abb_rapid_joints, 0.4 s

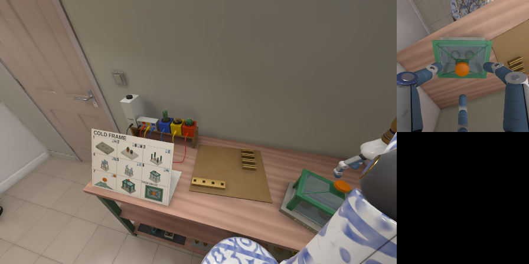R joints 20 15 -20 84 5 83 -76, 415 -257 306, -1 1 -100, 80 60 -1, 88, tips 0 -52 146, 45 26 147, -45 26 146. Torso joints 508. Base. Camera 22 172 722, 74 19 -64, 25 -97 0
MoveAbsJ [20.1,14.7,-19.7,83.9,4.7,83.1,-76.4], vmax, fine, tool0;
g_MoveTo 87.6;
Set_thumb [0.0,-51.9,146.4];
Set_index [44.9,25.6,146.7];
Set_middle [-44.9,25.7,146.2];
Set_torso [507.9];
Set_base [0.0,0.0,0.0];

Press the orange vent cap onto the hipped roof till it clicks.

MoveAbsJ [18.5,6.8,-19.5,89.9,2.3,84.2,-74.6], vmax, fine, tool0;
g_MoveTo 87.9;
Set_thumb [0.0,-52.1,146.4];
Set_index [44.5,26.0,146.6];
Set_middle [-45.3,25.8,146.2];
Set_base [0.0,-0.1,0.0];
